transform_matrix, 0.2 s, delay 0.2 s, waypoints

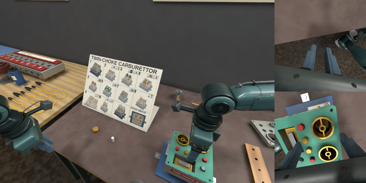R 341 -186 117, 0 1 -100, 91 -42 0, 86. L 346 304 108, 13 -16 -98, -75 -66 1, 20. Base. Head 0 37. Camera 116 0 516, 80 0 -60, 0 -100 0
right matrix: 0.423 0.906 0.002 0.341 0.906 -0.423 0.011 -0.186 0.011 -0.003 -1.000 0.117; gripper: 0.086
left matrix: 0.650 -0.749 0.131 0.346 -0.732 -0.663 -0.156 0.304 0.204 0.005 -0.979 0.108; gripper: 0.020
base: 0.000 0.000 0.000
head: -0.002 0.646

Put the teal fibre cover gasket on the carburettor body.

right matrix: 0.423 0.906 0.003 0.341 0.906 -0.423 0.011 -0.186 0.011 -0.002 -1.000 0.117; gripper: 0.091
left matrix: 0.647 -0.751 0.130 0.346 -0.736 -0.660 -0.152 0.304 0.200 0.003 -0.980 0.108
